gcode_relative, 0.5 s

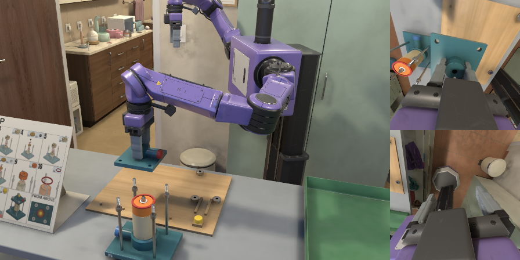R 361 -224 399, 0 0 -100, 0 -100 0, 94. L 535 387 201, 0 0 -100, -44 -90 0, 42. Base. Camera 552 1303 676, -17 -90 -41, -98 18 3

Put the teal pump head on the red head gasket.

T2 G91 G1 X2.4 Y103.7 Z16.9 A0.0 B0.0 C0.0 S22.5
